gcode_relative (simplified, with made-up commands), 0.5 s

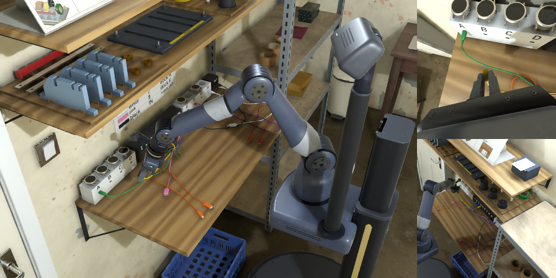R 594 316 1003, 41 22 -89, 48 -88 0, 12. Base. Camera -216 1256 2085, 39 -69 -60, -88 -48 -1

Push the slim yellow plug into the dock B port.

G91 G1 X57.4 Y32.6 Z-18.7 A0.3 B-0.1 C-26.4 S0.0
